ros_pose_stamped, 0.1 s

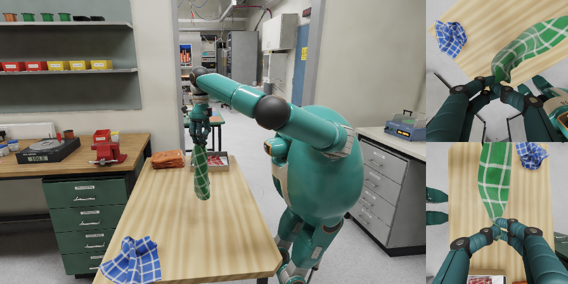R 485 -123 315, 6 33 -94, 100 0 7, 0, tips 0 -2 141, 12 6 145, -12 6 144. L 482 119 380, -1 0 -100, -62 -79 1, 0, tips 0 0 140, 12 -8 145, -12 1 142. Base. Camera 535 974 668, -10 -94 -32, -99 11 -2
right_pose: {position: {x: 0.4848, y: -0.1232, z: 0.3150}, orientation: {x: -0.694, y: -0.699, z: -0.143, w: 0.096}}
right_gripper: {position: 0.0000}
right_thumb: {thumb_x: 0.0000, thumb_y: -0.0022, thumb_z: 0.1409}
right_index: {index_x: 0.0115, index_y: 0.0060, index_z: 0.1450}
right_middle: {middle_x: -0.0115, middle_y: 0.0057, middle_z: 0.1444}
left_pose: {position: {x: 0.4818, y: 0.1186, z: 0.3800}, orientation: {x: 0.945, y: -0.327, z: -0.002, w: 0.003}}
left_gripper: {position: 0.0000}
left_thumb: {thumb_x: 0.0000, thumb_y: 0.0005, thumb_z: 0.1401}
left_index: {index_x: 0.0115, index_y: -0.0084, index_z: 0.1453}
left_middle: {middle_x: -0.0115, middle_y: 0.0013, middle_z: 0.1417}
base: {forward: 0.0000, left: 0.0000, turn_left: 0.000}

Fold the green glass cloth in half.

right_pose: {position: {x: 0.4836, y: -0.1269, z: 0.3207}, orientation: {x: -0.698, y: -0.703, z: -0.112, w: 0.078}}
right_thumb: {thumb_x: 0.0000, thumb_y: 0.0182, thumb_z: 0.1276}
right_index: {index_x: 0.0115, index_y: -0.0138, index_z: 0.1341}
right_middle: {middle_x: -0.0115, middle_y: -0.0132, middle_z: 0.1344}
left_pose: {position: {x: 0.4808, y: 0.1176, z: 0.3720}, orientation: {x: 0.918, y: -0.396, z: -0.002, w: 0.003}}
left_thumb: {thumb_x: 0.0000, thumb_y: -0.0170, thumb_z: 0.1284}
left_index: {index_x: 0.0115, index_y: 0.0136, index_z: 0.1335}
left_middle: {middle_x: -0.0115, middle_y: 0.0136, middle_z: 0.1347}
base: {forward: 0.0000, left: 0.0001, turn_left: 0.000}
